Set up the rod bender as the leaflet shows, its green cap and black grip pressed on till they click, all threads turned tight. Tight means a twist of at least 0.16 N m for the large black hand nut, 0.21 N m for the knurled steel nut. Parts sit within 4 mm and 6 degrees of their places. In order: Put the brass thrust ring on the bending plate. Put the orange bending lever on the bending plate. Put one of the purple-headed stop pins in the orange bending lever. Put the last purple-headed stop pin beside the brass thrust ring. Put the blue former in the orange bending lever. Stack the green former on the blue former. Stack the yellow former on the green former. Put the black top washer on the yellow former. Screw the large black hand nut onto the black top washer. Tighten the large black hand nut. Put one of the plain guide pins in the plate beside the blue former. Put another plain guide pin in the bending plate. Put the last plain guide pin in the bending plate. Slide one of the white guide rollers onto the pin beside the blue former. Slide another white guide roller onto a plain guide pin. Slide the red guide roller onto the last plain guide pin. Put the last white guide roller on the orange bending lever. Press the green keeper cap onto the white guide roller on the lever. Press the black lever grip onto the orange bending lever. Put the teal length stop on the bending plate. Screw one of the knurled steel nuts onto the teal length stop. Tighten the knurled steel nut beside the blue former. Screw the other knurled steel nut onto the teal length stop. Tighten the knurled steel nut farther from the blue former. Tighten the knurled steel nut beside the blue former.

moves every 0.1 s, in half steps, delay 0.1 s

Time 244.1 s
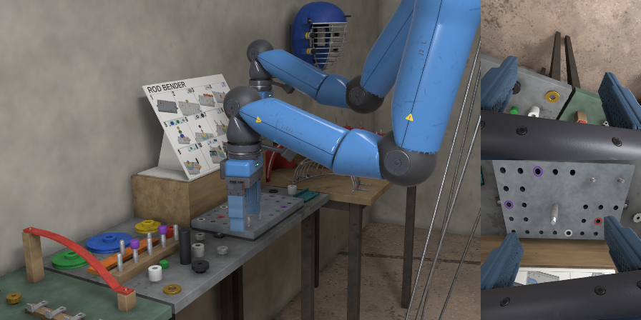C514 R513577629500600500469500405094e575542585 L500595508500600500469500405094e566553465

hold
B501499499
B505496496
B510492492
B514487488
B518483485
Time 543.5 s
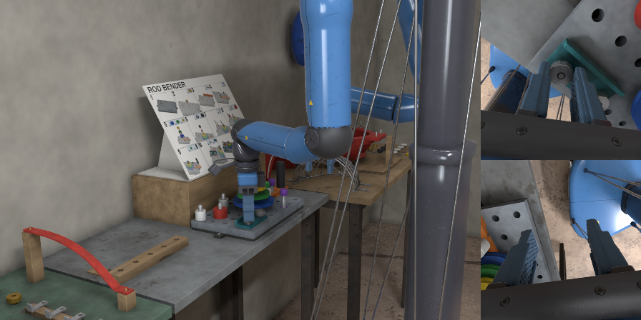C514 R556606643500600500587500450058e630553612 L502625596500600500506500600026e545557529

hold
R500498500500500500536 L496498499500504500512
hold
hold
R498500499
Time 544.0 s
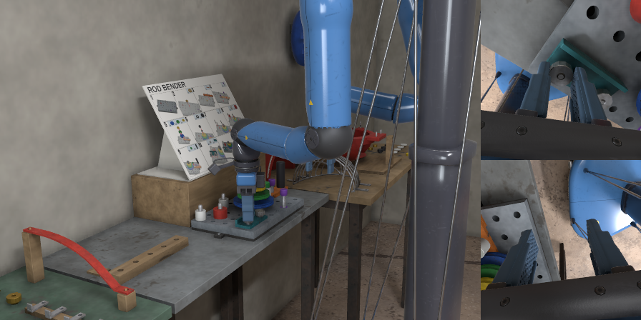C514 R556606643500600500587500450058e630553612 L502625596501600500508500600030e545557529

L500500500
hold
hold
hold
L500498500
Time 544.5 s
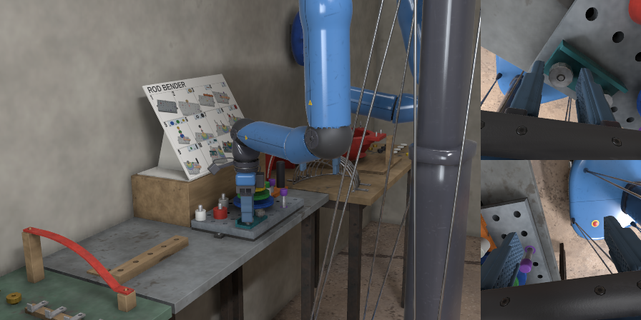C514 R556606643500600500587500450094e630553612 L502625596500600500509500600038e545557529

L498490499500498500500
L498480496500494500500
L497470483500486500500
L495462468500478500540
L491452446500474500540
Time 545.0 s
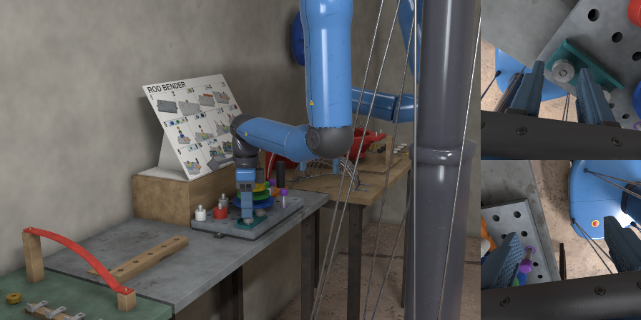C514 R556606643500600500587500450094e630553612 L501620593500600500501500600038e547557526

L486444428500474500540
L483442421498472499540
L482444418497472501533
L483448421499472502500
L484452430500472500500
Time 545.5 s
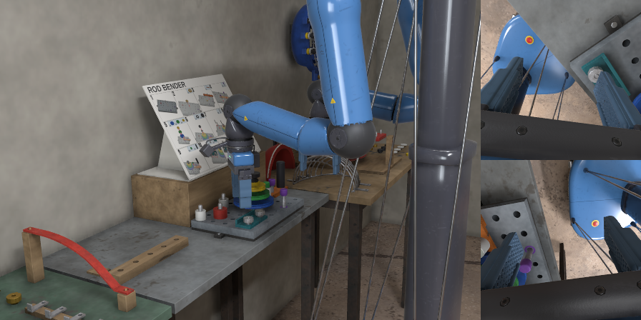C514 R556606642500600500587500450094e630553612 L497605573500600501475499597094e559554521

L487462443498478499500
L492474458497484501500
L494486479
L497496493
hold
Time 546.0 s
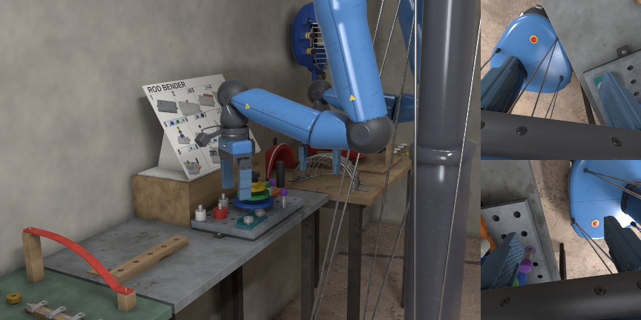C514 R556606643500600500587500450094e630553612 L495597562500600500460500592094e563553523

hold
L500500500500498500500
hold
L503502507500500500460
L507508519500500500460
